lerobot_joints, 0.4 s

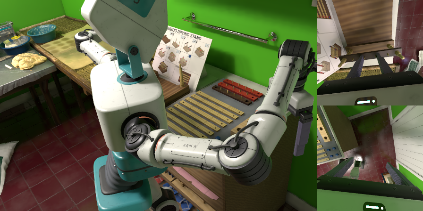R joints 121 54 -94 94 110 -109 43, 439 -301 318, 0 0 -100, 0 -100 0, 128. L joints 72 119 -76 88 91 -88 -94, 160 722 156, -6 12 -99, -90 -44 0, 51. Torso joints 325. Base. Camera 1 -882 923, 13 82 -56, 96 -24 -13
{"right_j1.pos": 121.0, "right_j2.pos": 53.8, "right_j3.pos": -94.0, "right_j4.pos": 94.1, "right_j5.pos": 110.5, "right_j6.pos": -109.4, "right_j7.pos": 43.3, "right_grip.pos": 100, "left_j1.pos": 72.3, "left_j2.pos": 118.8, "left_j3.pos": -75.7, "left_j4.pos": 87.6, "left_j5.pos": 90.6, "left_j6.pos": -88.3, "left_j7.pos": -93.6, "left_grip.pos": 40, "t1.pos": 325.0, "forward.pos": 0.0, "left.pos": 0.0, "turn_left.pos": 0.0}

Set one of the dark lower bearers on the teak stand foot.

{"right_j1.pos": 121.0, "right_j2.pos": 53.8, "right_j3.pos": -94.0, "right_j4.pos": 94.1, "right_j5.pos": 110.5, "right_j6.pos": -109.4, "right_j7.pos": 43.3, "right_grip.pos": 100, "left_j1.pos": 72.6, "left_j2.pos": 118.2, "left_j3.pos": -83.9, "left_j4.pos": 88.3, "left_j5.pos": 90.6, "left_j6.pos": -80.2, "left_j7.pos": -92.5, "left_grip.pos": 32, "t1.pos": 325.0, "forward.pos": 0.0, "left.pos": 0.0, "turn_left.pos": 0.0}
